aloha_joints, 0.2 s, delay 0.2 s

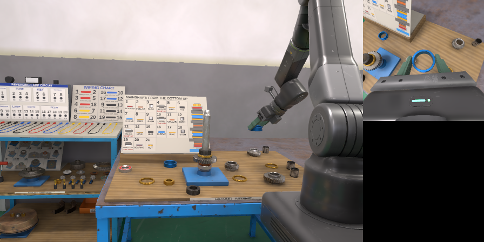R joints 11 38 89 64 34 86, 629 -29 211, 60 39 -70, 55 -83 1, 59. Torso joints 484. Base. Camera -460 409 403, 98 -10 -16, -10 -99 3
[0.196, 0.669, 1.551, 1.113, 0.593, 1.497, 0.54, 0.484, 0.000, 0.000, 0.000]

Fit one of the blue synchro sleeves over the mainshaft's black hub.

[0.047, 0.513, 1.614, 1.007, 0.641, 1.634, 0.42, 0.484, 0.000, 0.000, 0.000]
